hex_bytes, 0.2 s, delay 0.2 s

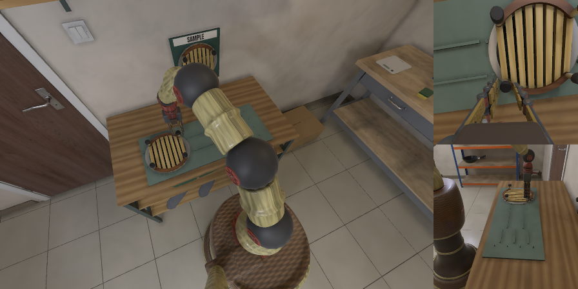R -228 861 598, -1 100 1, -96 0 -29, 36. Camera 938, 0 86 51, 100 0 0

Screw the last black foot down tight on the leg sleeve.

802800804800800800BA8
